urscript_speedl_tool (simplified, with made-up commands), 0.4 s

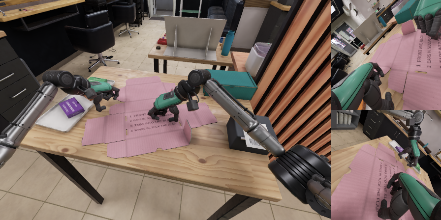R 3 427 380, 0 100 0, -99 0 12, 21, tips 17 22 107, 17 72 108, 7 44 74, -10 40 66, -21 39 60. L -227 417 460, 5 100 8, -52 10 -85, 29, tips 16 -16 107, 16 -77 108, 6 -44 74, -9 -40 66, -21 -39 59. Base. Head -6 34. Camera 433, 1 70 72, 100 -2 0

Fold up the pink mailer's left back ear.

right: speedl(in_tool([0.001, 0.000, 0.053, 0.00, 0.00, 0.00]), a=5)
right: rq_move(199)
right: set_thumb([0.000, 0.000, 0.000])
right: set_index([0.000, 0.000, 0.000])
right: set_middle([0.000, 0.000, 0.000])
right: set_ring([0.000, 0.000, 0.000])
right: set_little([0.000, 0.000, 0.000])
left: speedl(in_tool([0.008, -0.004, 0.042, 0.00, 0.00, 0.00]), a=5)
left: rq_move(178)
left: set_thumb([0.000, 0.000, 0.000])
left: set_index([0.000, 0.000, 0.000])
left: set_middle([0.000, 0.000, 0.000])
left: set_ring([0.000, 0.000, 0.000])
left: set_little([0.000, 0.000, 0.000])
set_base([0.000, 0.000, 0.000])
set_head([0.00, 0.00])
